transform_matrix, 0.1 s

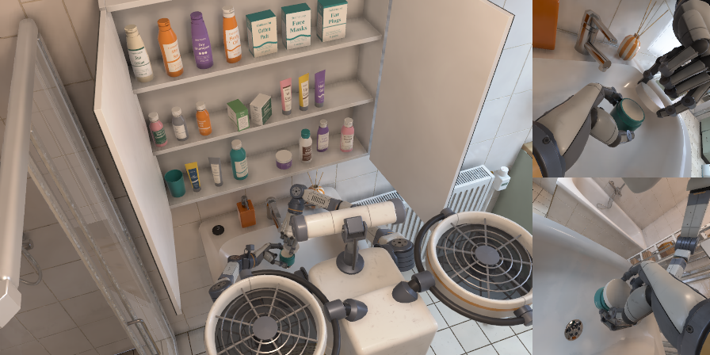R 414 49 1029, -3 21 -98, -90 42 12, 36, tips 14 13 124, 16 84 125, 6 45 63, -10 43 56, -22 42 51. L 412 80 961, -41 -83 -38, -91 40 12, 55, tips 15 -11 124, 24 -82 126, 6 -81 125, -10 -42 56, -22 -42 51. Camera -607 393 2531, 68 -17 -72, -30 -95 -6
right matrix: -0.440 -0.897 -0.034 0.414 -0.880 0.423 0.215 0.049 -0.178 0.124 -0.976 1.029; gripper: 0.036; thumb: 0.014 0.013 0.124; index: 0.016 0.084 0.125; middle: 0.006 0.045 0.063; ring: -0.010 0.043 0.056; little: -0.022 0.042 0.051
left matrix: -0.052 -0.909 -0.414 0.412 -0.398 0.399 -0.826 0.080 0.916 0.122 -0.382 0.961; gripper: 0.055; thumb: 0.015 -0.011 0.124; index: 0.024 -0.082 0.126; middle: 0.006 -0.081 0.125; ring: -0.010 -0.042 0.056; little: -0.022 -0.042 0.051

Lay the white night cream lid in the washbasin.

right matrix: -0.567 -0.823 -0.015 0.416 -0.810 0.554 0.194 0.022 -0.151 0.122 -0.981 1.037; gripper: 0.021; thumb: 0.018 0.055 0.111; index: 0.021 0.036 0.109; middle: 0.006 0.045 0.062; ring: -0.011 0.043 0.055
left matrix: -0.057 -0.913 -0.403 0.414 -0.405 0.390 -0.827 0.088 0.913 0.116 -0.392 0.954; gripper: 0.040; thumb: 0.019 -0.058 0.110; index: 0.022 -0.058 0.121; middle: 0.005 -0.059 0.119; ring: -0.011 -0.043 0.056; little: -0.021 -0.042 0.051
